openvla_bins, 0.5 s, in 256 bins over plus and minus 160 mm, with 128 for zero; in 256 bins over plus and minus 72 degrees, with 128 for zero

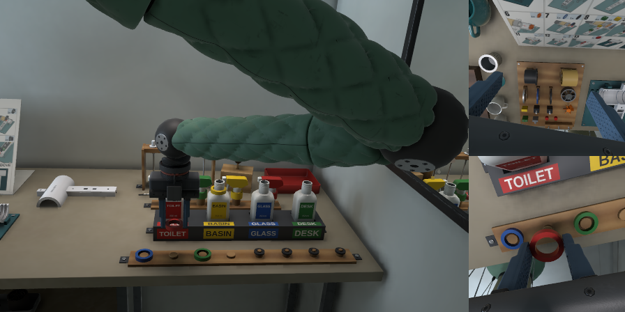R -142 155 938, -6 93 35, 99 2 13, 41. L -976 -171 1056, -6 93 35, 100 9 -5, 110. Base. Camera 1383, 7 -93 -35

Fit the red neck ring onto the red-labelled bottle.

122 46 168 128 128 128 72 128 128 128 128 128 128 255 128 128 128
